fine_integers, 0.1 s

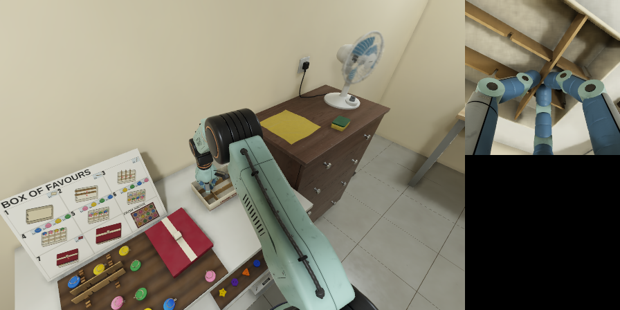R 602 -134 42, 2 -5 -100, 0 100 -5, 5, tips 0 -11 147, 7 6 146, -8 6 146. Base. Camera 36 159 779, 61 -46 -65, -60 -80 0
60182,-13439,4188,-83,31239,-775,463,0,-1135,14705,750,606,14604,-784,614,14588,0,0,0

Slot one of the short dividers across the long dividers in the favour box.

60189,-13429,5501,-82,31236,-772,1402,0,-1529,14659,1305,775,14613,-1160,759,14597,-21,17,1
